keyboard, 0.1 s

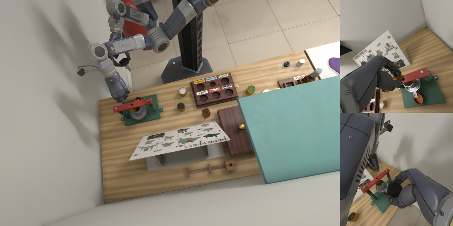R -351 728 528, 40 70 -59, -83 0 -56, 42, tips 16 17 125, 24 74 125, 6 75 125, -10 43 56, -22 42 51. L -347 749 338, 0 100 0, -36 0 93, 9, tips 16 -33 125, 24 -56 125, 7 -56 125, -10 -43 56, -22 -42 51. Base. Camera 999, -15 94 31, 99 16 0

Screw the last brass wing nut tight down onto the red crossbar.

R> d1 s1 x15 L> d1 s1 x9 B 17 13 -2.4
